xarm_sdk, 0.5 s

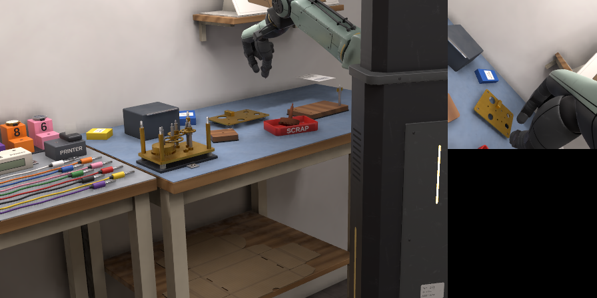R 513 175 183, 33 -14 -93, 86 45 24, 5, tips 20 39 149, 21 74 150, 8 52 90, -14 48 80. Base. Camera -1268 537 510, 95 -14 -29, -15 -99 -4
arm.set_servo_cartesian([512.8, 174.9, 183.1, 165.6, 15.6, 113.5])
arm.set_gripper_position(35)
arm.move_thumb(19.7, 39.2, 148.9)
arm.move_index(21.2, 73.7, 149.7)
arm.move_middle(8.0, 52.5, 89.6)
arm.move_ring(-13.6, 48.3, 79.8)
base.move(0.0, 0.0, 0.0)

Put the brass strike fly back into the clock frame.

arm.set_servo_cartesian([601.6, 51.3, 147.1, 169.3, 18.5, 111.0])
arm.set_gripper_position(46)
arm.move_thumb(19.8, 38.4, 149.1)
arm.move_index(21.0, 74.9, 149.9)
arm.move_middle(7.9, 52.4, 89.8)
arm.move_ring(-13.8, 48.3, 80.1)
